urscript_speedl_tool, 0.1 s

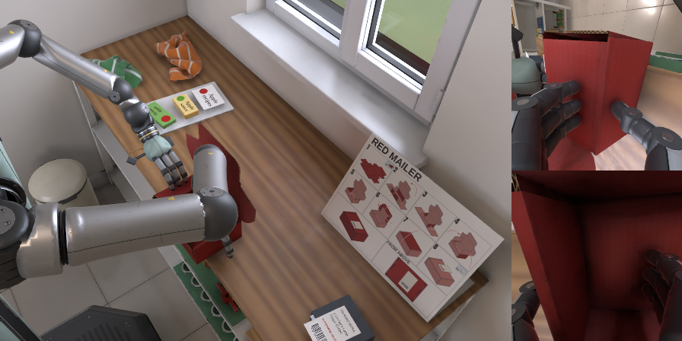R -112 1150 724, 5 100 -7, -59 9 80, 110, tips 0 -65 145, 23 63 147, 0 63 146, -23 63 147. L -239 1088 880, 48 62 -63, -37 79 49, 35, tips 0 27 145, 23 -28 147, 0 -26 146, -23 -26 147. Base. Camera 1176, 0 76 65, 100 0 0

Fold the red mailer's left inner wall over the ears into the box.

speedl(in_tool([0.000, 0.000, 0.000, 0.00, 0.00, 0.00]), a=5) # right
rq_move(34) # right
set_thumb([0.000, 0.000, 0.000]) # right
set_index([0.000, 0.000, 0.000]) # right
set_middle([0.000, 0.000, 0.000]) # right
set_ring([0.000, 0.000, 0.000]) # right
speedl(in_tool([0.001, 0.002, 0.026, -0.73, -0.03, 0.00]), a=5) # left
rq_move(184) # left
set_thumb([0.000, 0.000, 0.000]) # left
set_index([0.000, 0.000, 0.000]) # left
set_middle([0.000, 0.000, 0.000]) # left
set_ring([0.000, 0.000, 0.000]) # left
set_base([0.000, 0.000, 0.00])
